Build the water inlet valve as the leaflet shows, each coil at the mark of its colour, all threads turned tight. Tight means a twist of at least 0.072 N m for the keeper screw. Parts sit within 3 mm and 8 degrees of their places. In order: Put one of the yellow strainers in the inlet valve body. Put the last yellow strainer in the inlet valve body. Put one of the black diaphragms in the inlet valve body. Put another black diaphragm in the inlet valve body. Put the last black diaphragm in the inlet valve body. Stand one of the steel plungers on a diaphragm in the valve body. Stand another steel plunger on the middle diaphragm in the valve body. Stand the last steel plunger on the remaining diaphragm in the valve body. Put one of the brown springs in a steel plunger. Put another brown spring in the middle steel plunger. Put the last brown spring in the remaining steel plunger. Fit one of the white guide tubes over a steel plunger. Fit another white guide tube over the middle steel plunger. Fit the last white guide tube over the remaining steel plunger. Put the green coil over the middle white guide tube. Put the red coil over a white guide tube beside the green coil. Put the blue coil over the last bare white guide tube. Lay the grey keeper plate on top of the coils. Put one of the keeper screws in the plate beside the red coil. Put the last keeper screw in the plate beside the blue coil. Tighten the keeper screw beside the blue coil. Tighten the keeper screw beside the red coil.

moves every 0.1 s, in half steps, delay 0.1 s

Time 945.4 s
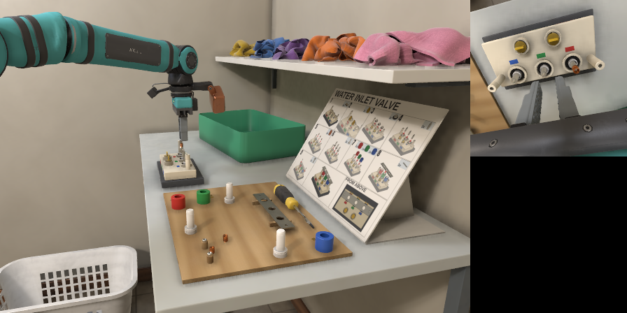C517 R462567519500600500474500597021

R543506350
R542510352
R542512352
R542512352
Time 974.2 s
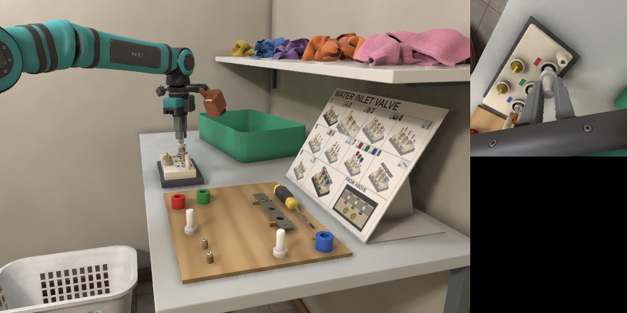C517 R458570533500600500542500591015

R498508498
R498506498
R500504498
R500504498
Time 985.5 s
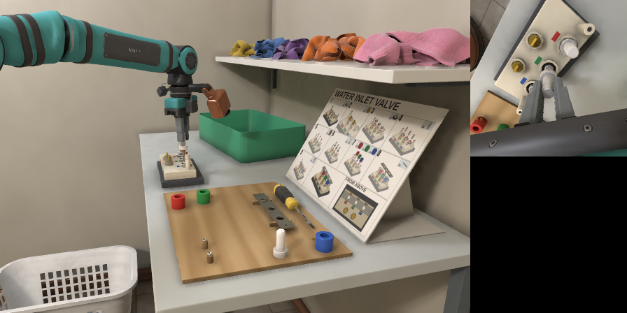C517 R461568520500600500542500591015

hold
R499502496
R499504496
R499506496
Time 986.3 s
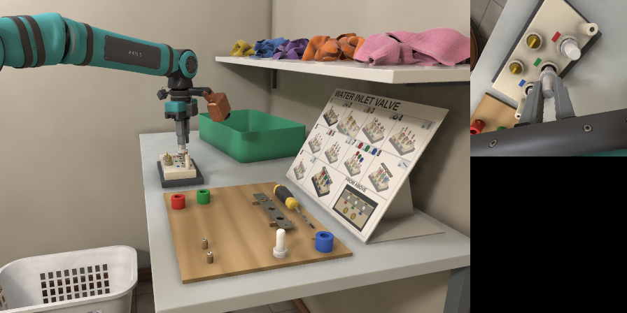C517 R461571520500600500542500591015

R499504496
R500504498
R500504498
R500504498
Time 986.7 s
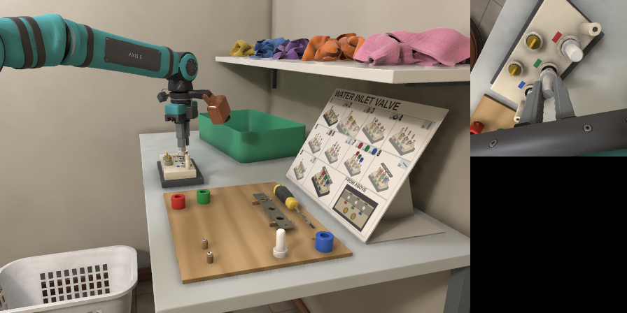C517 R461572520500600500542500591015

R500504498
R500504498
R500504498
R500504498
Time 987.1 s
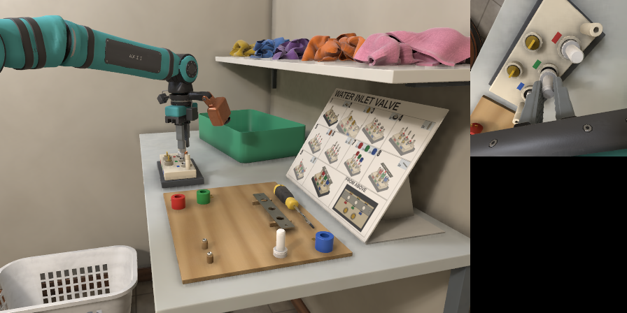C517 R461574520500600500542500591015

R499502496
R499502496
R499502496
R500504498
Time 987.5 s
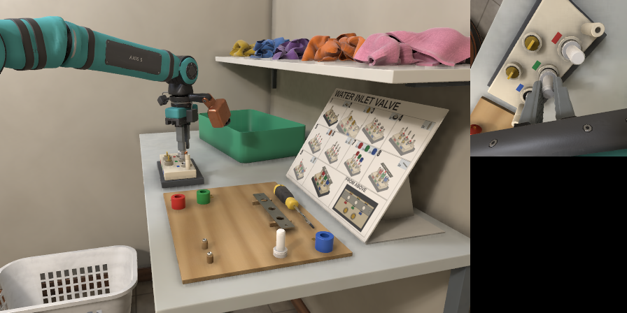C517 R461575520500600500542500591015

R500506498
R500504498
hold
hold
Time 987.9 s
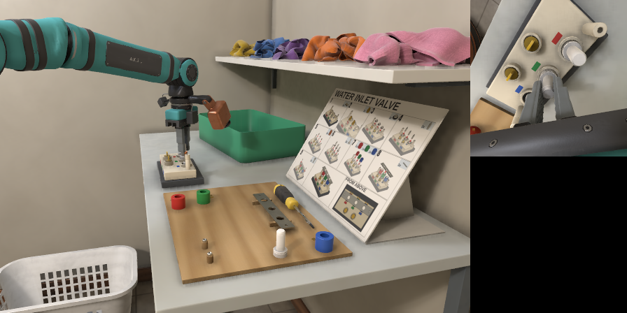C517 R461576520500600500542500591015

R500498498500500500513
hold
hold
hold
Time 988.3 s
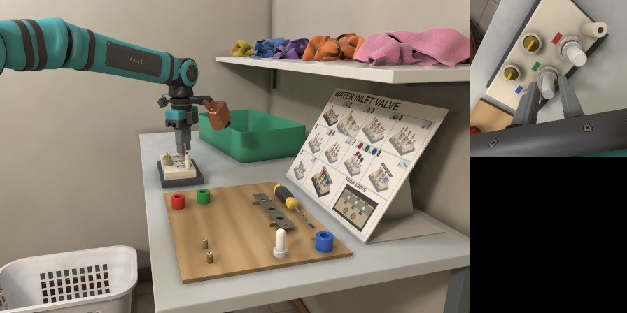C517 R461577520500600500542500591028

R497492496
R497472496
R501450494
R513444471502498500500
R526454442502494500500
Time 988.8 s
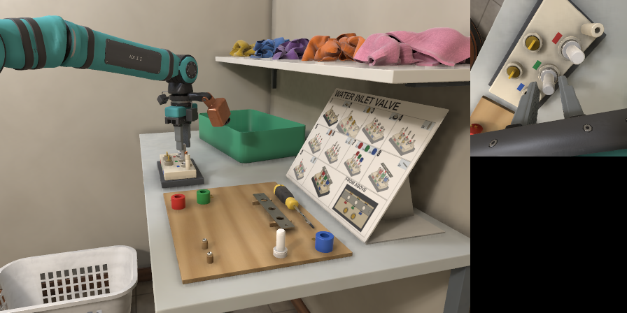C517 R461573520500600500542500591028

R543472405500488500500
R557484378500484500500
R566492360500480500500
R569496353500478500500
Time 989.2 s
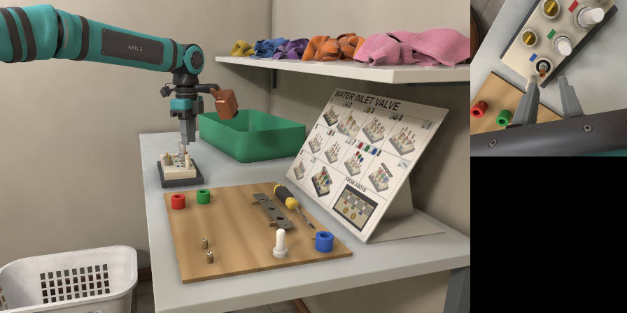C517 R468567506500600500536500593028

R567500354500474498500
R569504355500472498500
R567506355500472498500
R569506355498472500500
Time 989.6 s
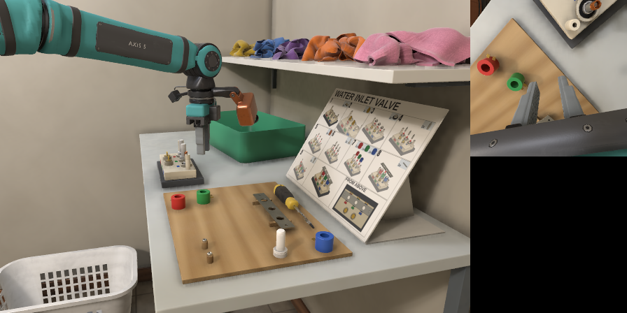C517 R481567481500600501522499598028

R567506355498470500500
R569506355498470498500
R567504355500472498500
R567506355500472498500
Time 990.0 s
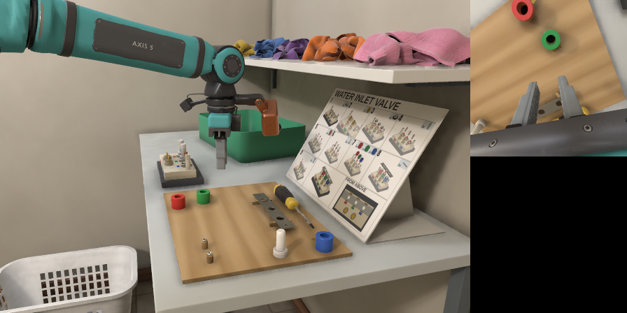C517 R494569455499600500503500600028

R567508355500474500500
R567508355498474498500
R567510357498476498500
R564512362498480498500
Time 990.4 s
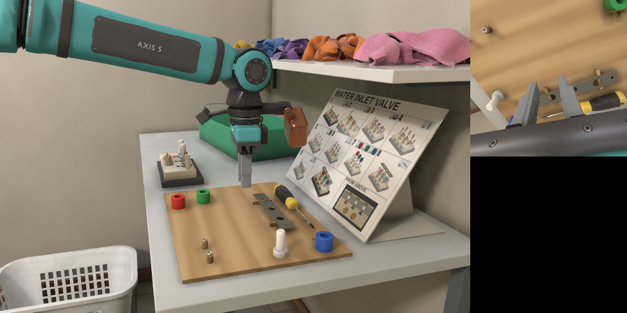C517 R507570429500600501486499599028

R558516375500484500500
R548518396500488500500
R533522427
R520522456
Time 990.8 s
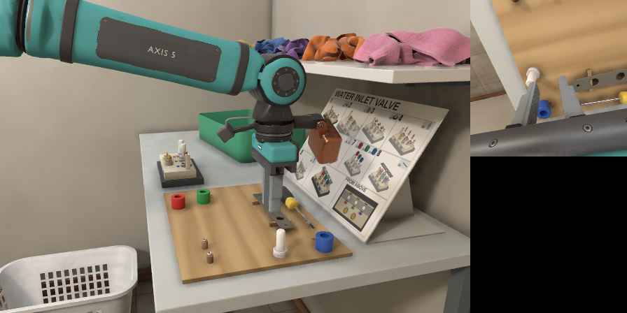C517 R518573406499600501475499597028

R509516480
R501506494498500498500
hold
hold
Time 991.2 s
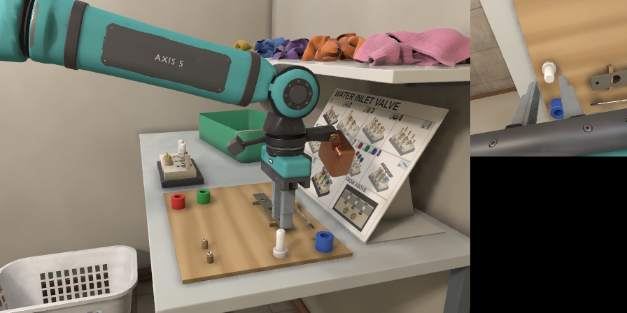C517 R521577400500600500474499597028

hold
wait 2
R496498503
R497498505
hold
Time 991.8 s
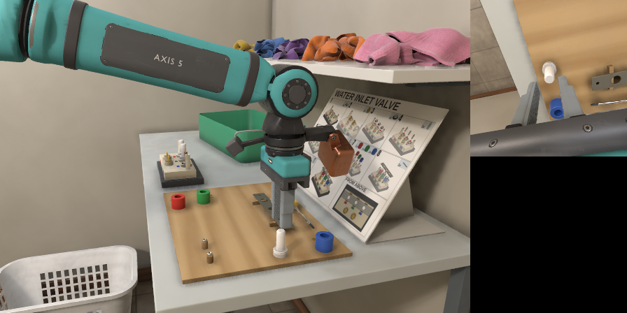C517 R521577401500600500474500597028

hold
hold
R498518500
R498538500
R498552500
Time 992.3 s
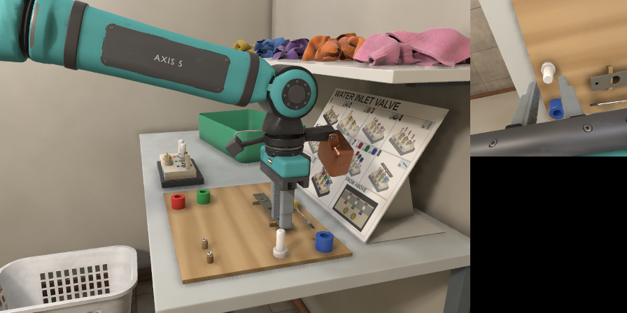C517 R521578401500600500474500597028

R498546500
R498528500
R498510500
R498500500
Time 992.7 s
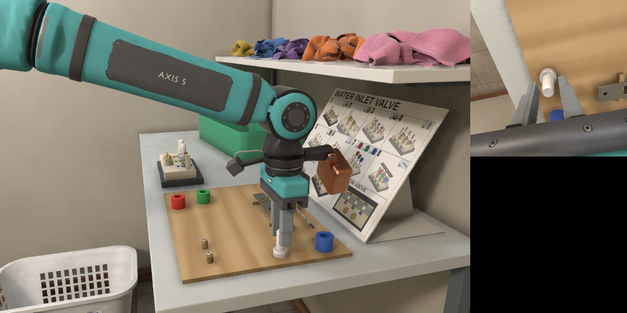C517 R521586401500600500474500597028

hold
hold
R498496500500500500472
hold
hold
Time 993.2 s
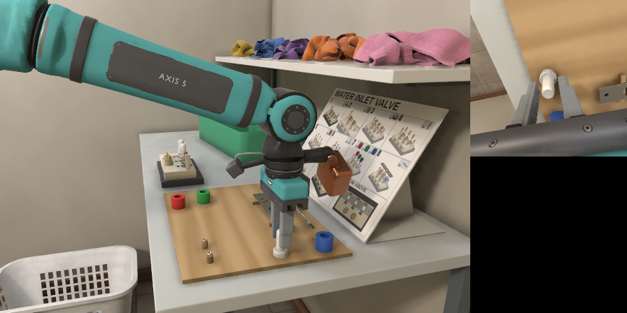C517 R521587401500600500474500597027

hold
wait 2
R496492501
R494486503
R488466521
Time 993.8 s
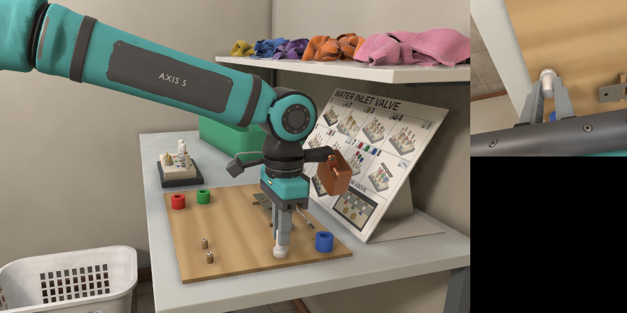C517 R521586401500600500474500597015

R477450543
R459442577
R446446604
R435456622
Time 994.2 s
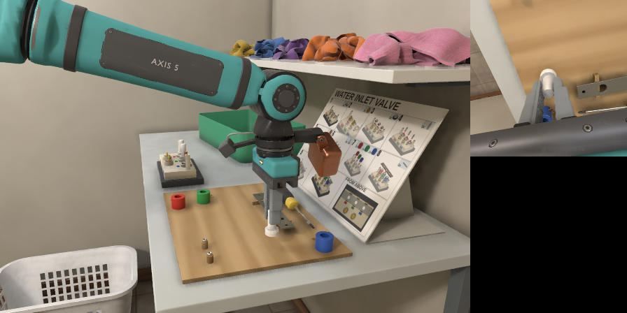C517 R516578410500600500474500597015

R432462628
R433468630
R433470630
R433474630
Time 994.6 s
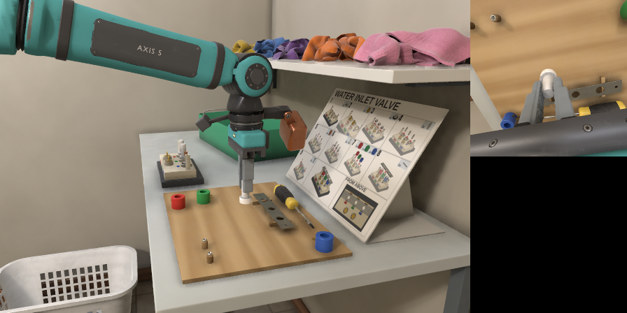C517 R504572433500600499474501597015

R431476631
R431478631
R431478631
R433478630
